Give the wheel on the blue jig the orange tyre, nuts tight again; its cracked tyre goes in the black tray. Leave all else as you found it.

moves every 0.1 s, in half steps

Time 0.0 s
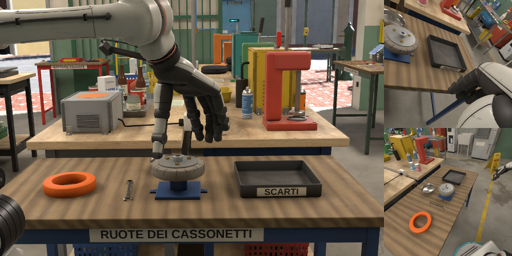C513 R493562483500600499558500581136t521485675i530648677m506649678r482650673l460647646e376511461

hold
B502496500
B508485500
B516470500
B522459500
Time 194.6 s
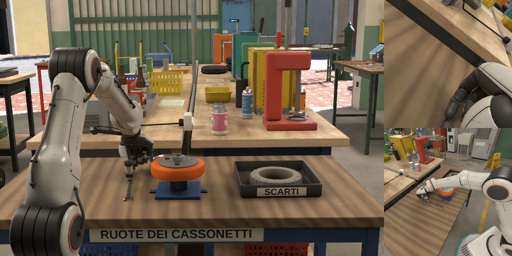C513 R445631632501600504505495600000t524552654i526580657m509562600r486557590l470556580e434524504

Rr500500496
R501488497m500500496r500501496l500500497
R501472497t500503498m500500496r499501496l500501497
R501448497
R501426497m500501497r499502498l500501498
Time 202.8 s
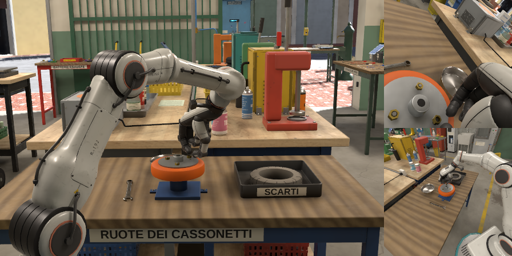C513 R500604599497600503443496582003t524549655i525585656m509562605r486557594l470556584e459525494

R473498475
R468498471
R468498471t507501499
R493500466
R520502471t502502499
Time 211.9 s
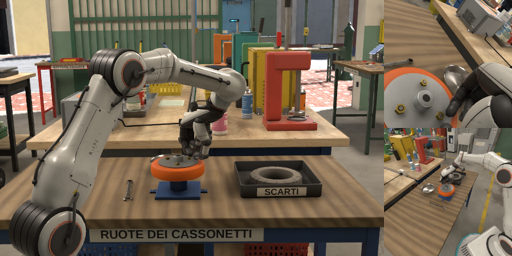C513 R501605596497600503443496582003t525549655i525585657m509562605r486557594l470556584e459525493

hold
R499498498
hold
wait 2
R490498495502478499500
R480496491502458499500
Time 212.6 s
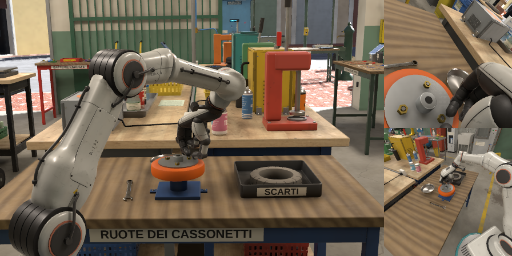C513 R499605596498600504435495576003t525549655i525585657m509562605r486557594l470556584e459525494

R483498492500452500500
R492496495498454501500
R498498497498462501500
R499498498498472501500
R499498498498484501500
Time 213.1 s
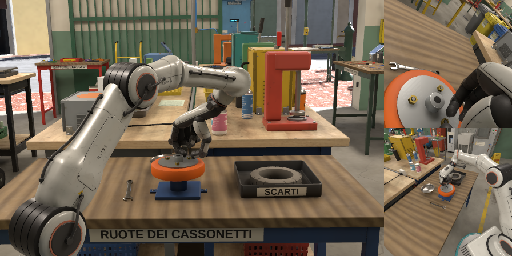C513 R497604595497600503414496550003t525549655i525585657m509562605r486557594l470556584e465533502

hold
hold
Rt500503500i501497500
R501500497t500505500i501495500
R501502497i501495500
R499502498500504500500t500504500i500495500
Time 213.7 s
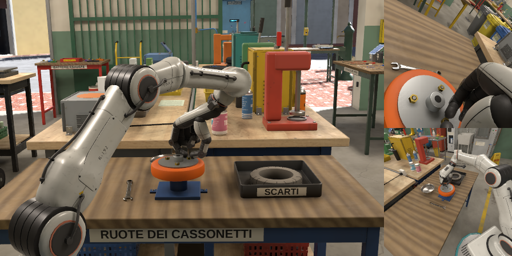C513 R498605595496600502413496549000t525552655i526581657m509562605r486557594l470556584e465534503

R499500498500526500500t500498500i500498500
R500500496500548500500t501506496i501493496m500500498r500500498l500500499
R501500494500560500500t501509495i501491495m500500496r500500496l500500496
R501500494502562499500t501509496i501492496m500500495r500500496
R501498494502562499500t503510496i502491496m500500495r500500496l500500496
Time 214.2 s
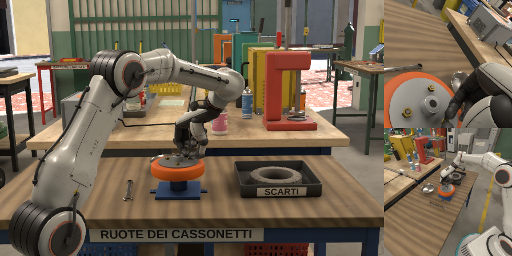C513 R498605595497600503440496580000t523551655i526580657m509562601r486557590l470556581e458524493

R501500494502558499500t503511495i502490495m500500496r500501496l500501497
R500500496503536498500t504512495m500500496
R500500496502514496500t504512494i501489494r499501497l501501498
hold
R498500497t505513494m500501499
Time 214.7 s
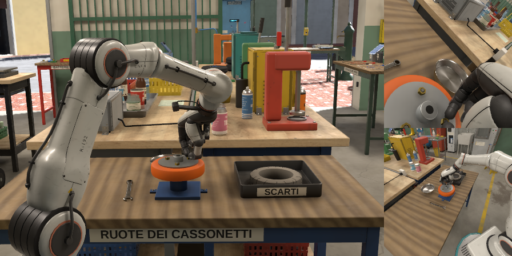C513 R498605595499600504464496593000t522552655i526580657m509562596r486558586l470557578e451518486

R498500497500500500500t504510495i502491495m500500499r500501499l500500499
Rt501503499i500497499r500501500l500500501
R498498497t500499500i500501500m500499501r500500501l500500501
Rt500498500m500500501
R498496497t500497500i500502500
Rt500497500i500503500
R502494499500498500500i499504500m500500502r500499502l501499501
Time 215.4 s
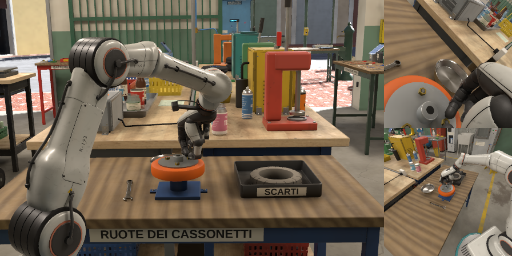C513 R498605595499600504464496593001t522549655i526582657m510562596r486558586l469557578e451518485

R503496501500484500500t501499500m500500503r500500503l501499503
R507500503500470500500t502500500m499501505r500498504l501498504
R512502504500468500500m499500503r500500503
R516502507500476500500m499500503r500500503l500500503
R511500503501486502500m500500503r500500503
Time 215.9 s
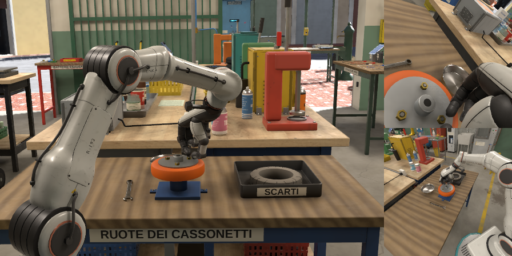C513 R500605596498600504446496584004t524548655i525585657m509562601r486557591l470555582e457523492

Rm500500503l500500502
Rm500500503r500500502l501500501
Rm500500503
R500494500t501497500i500502500
R499474498t500492500i499508500
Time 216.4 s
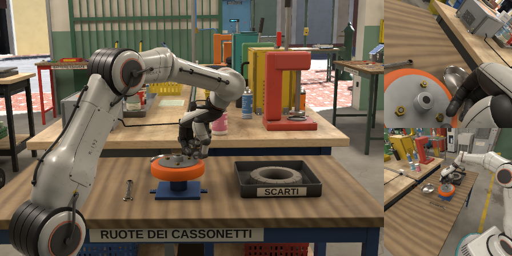C513 R501605596497600504443495582004t524548655i525586657m509561605r486557594l470555584e459524493

R500452493500502500500t499486500i498513499
R504430472499514498500t498485502i498514501
R511420449499528498500
R515420422499540498500
R519428401497550499500
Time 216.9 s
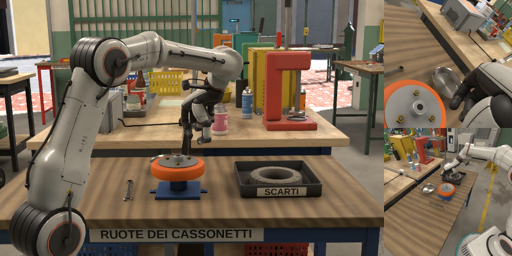C513 R502589589499600504456496590029t523532657i523601658m509562606r486557594l470556584e450516481

R518434397496554500500
R519436399496554500500
R518440404494550499500
R516444412494544499500
R513456433494534499500
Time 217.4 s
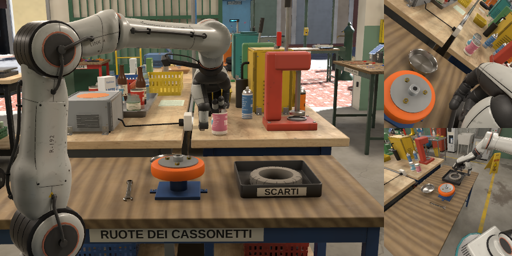C513 R508571560500600502507498600030t522531657i523602658m509562606r486557594l470556584e431510459

R509470454496524500500
R506486475496512500500
hold
hold
hold
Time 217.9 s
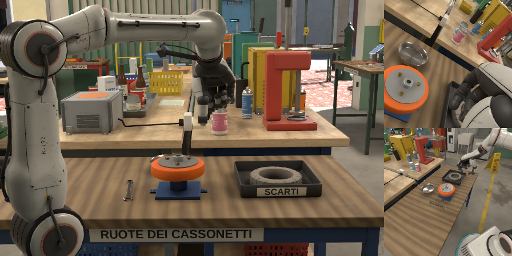C513 R509567554500600500518500598030t522531657i523602658m509562606r486557594l470556584e427509456

hold
hold
hold
hold
hold
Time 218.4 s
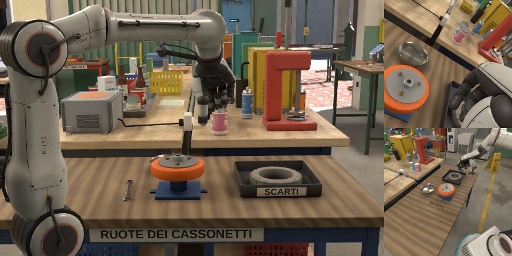C513 R509567554500600500518500598030t522531657i523602658m509562606r486557594l470556584e427509456

hold
hold
hold
hold
hold
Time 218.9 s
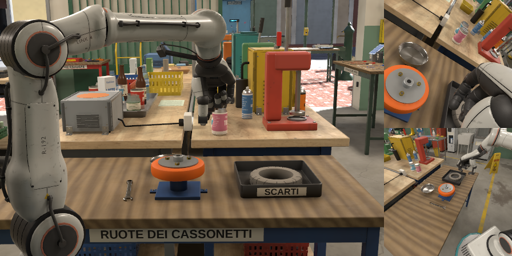C513 R509567554500600500518500598030t522531657i523602658m509562606r486557594l470556584e427509456

done
